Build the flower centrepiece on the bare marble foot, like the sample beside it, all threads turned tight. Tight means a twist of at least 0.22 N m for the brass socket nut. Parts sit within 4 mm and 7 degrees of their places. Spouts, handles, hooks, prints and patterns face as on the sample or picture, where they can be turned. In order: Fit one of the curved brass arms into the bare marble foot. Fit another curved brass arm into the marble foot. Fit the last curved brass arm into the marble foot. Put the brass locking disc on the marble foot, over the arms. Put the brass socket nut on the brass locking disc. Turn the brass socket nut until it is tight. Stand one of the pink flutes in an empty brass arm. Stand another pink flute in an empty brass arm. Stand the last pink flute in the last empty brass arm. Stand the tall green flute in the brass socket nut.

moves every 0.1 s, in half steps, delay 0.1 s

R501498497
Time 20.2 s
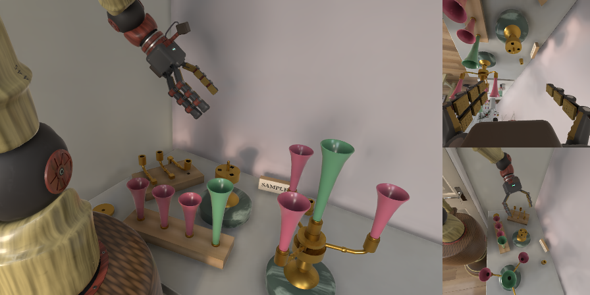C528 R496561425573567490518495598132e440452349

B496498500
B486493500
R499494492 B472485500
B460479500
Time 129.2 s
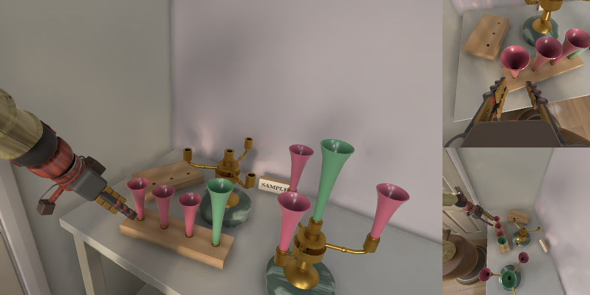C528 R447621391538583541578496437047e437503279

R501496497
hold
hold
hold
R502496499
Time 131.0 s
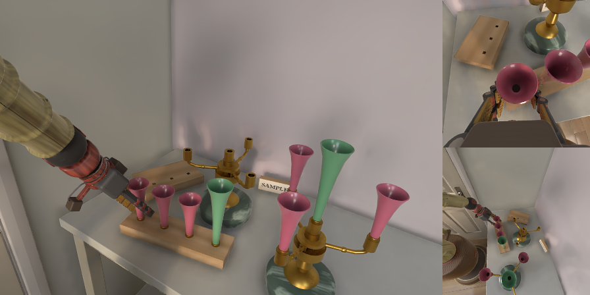C528 R455627401538583541578495437047e435504292

R499496498500500500474
hold
hold
R501498497
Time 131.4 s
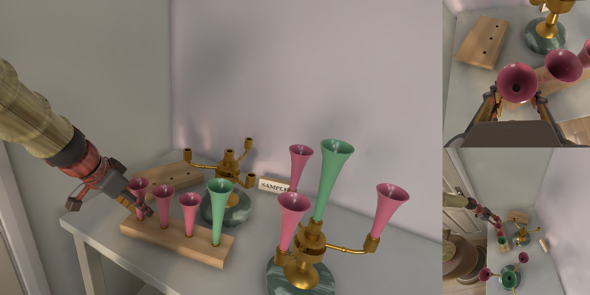C528 R454627401538583541578495437047e435504292

hold
hold
hold
hold
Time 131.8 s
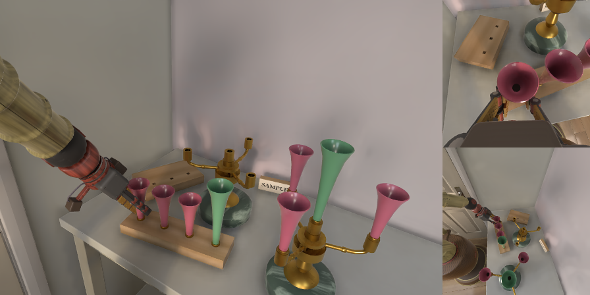C528 R455627401538583541578495437027e435504292

R501496497502500499494
R499496498
hold
R499496498501500502500
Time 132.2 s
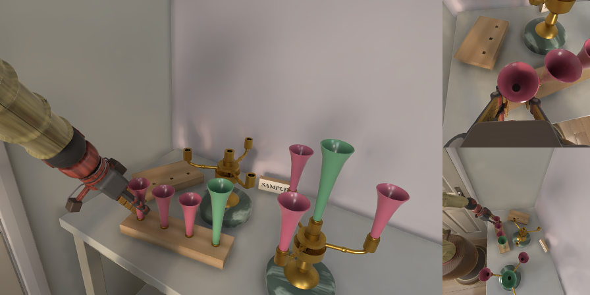C528 R455627401538583541578495437025e435505292

hold
hold
hold
R499476498
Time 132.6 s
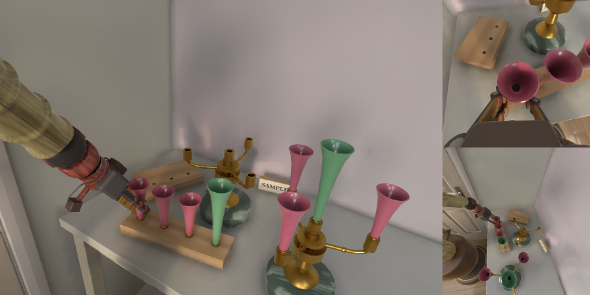C528 R455627401538583541578495437025e435505292

R499454498
R500432500
R502422506
R509410522500498500500
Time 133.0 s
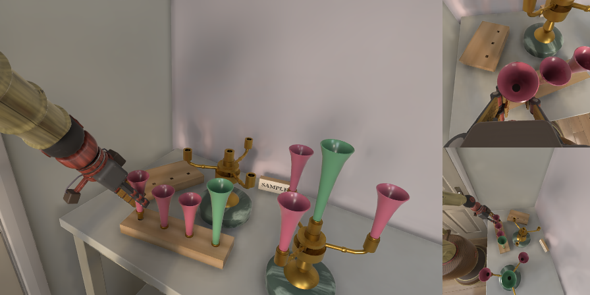C528 R454619401538583541578496438025e436503287

R516404541500496500500
R517402551499496498500
R518404555499496498500
R522404554499496498500
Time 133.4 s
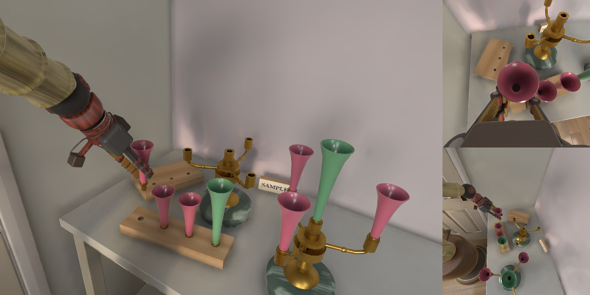C528 R457598410537583542580495440024e436499286

R528406554502494499500
R536412553502494499500
R549420553501494497500
R566432552501496497500
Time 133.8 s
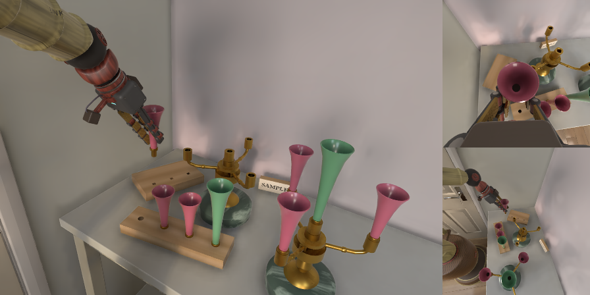C528 R463582420535583543582495443024e436497290

R580446550502496499500
R590462544502494499500
R599476539501494497500
R604486533503496497500
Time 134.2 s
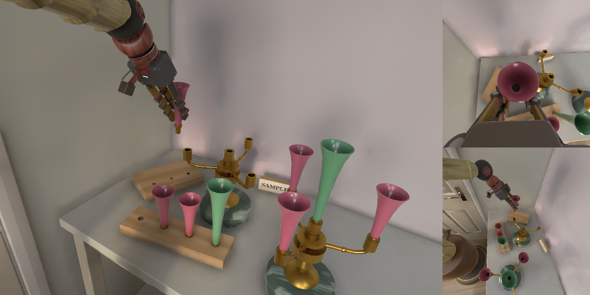C528 R479571431534583544584495446024e439497299

R604494529501496497500
R604498529501496497500
R604496529501496497500
R604496529501496497500
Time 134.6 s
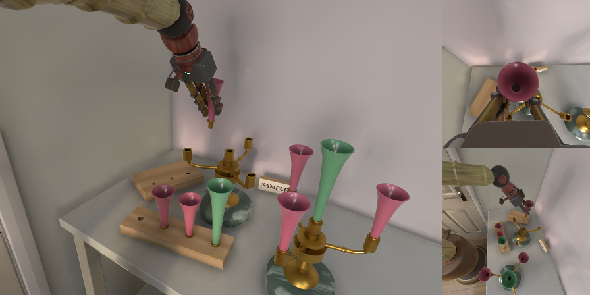C528 R501569439533583545586494449024e445499310

R602500528501496497500
R590516523501496497500
R569530517
R539536508
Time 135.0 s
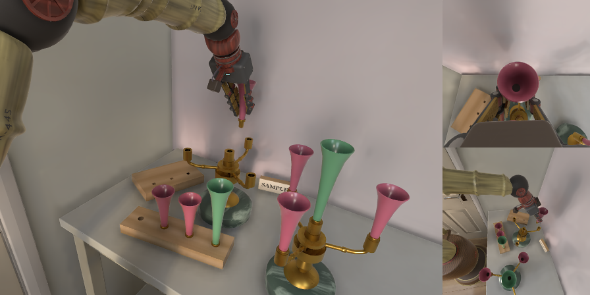C528 R524572446532583546588493452024e455504322

R513534500
R499518496
hold
hold
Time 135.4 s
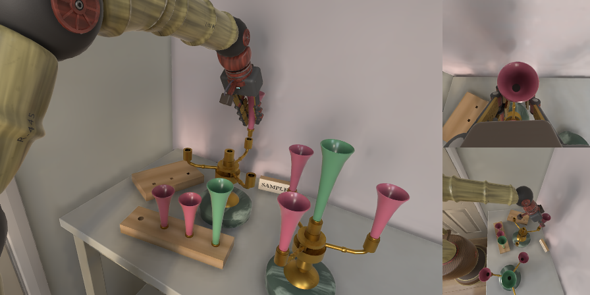C528 R527578447532582547587493452024e456505323

hold
R501498497
R501500496
R499504496
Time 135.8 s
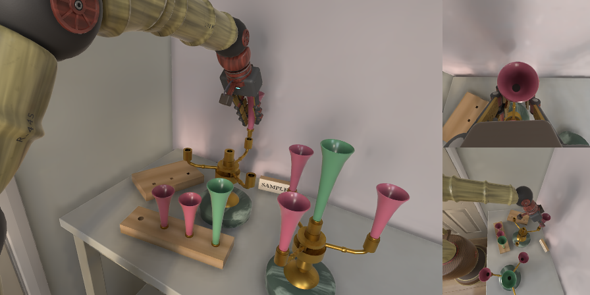C528 R527578447532583546587493452024e456505323

R499506496
R499506496
R501506496
R501506496
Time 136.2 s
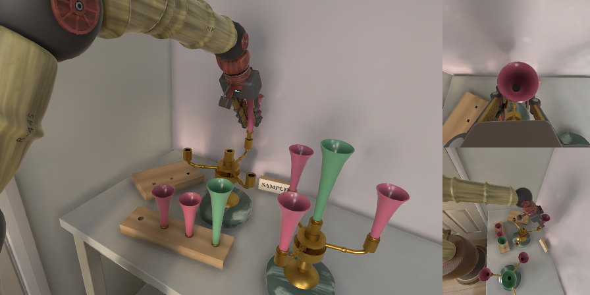C528 R527580447532583546587493452024e456505323

R501506497
R501504497
R501506496
R501506496
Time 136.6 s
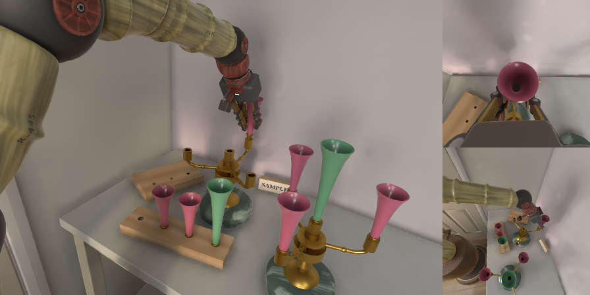C528 R527582447532583546587493452024e457505324

R499506496
R499504498
R501506497
R501506497
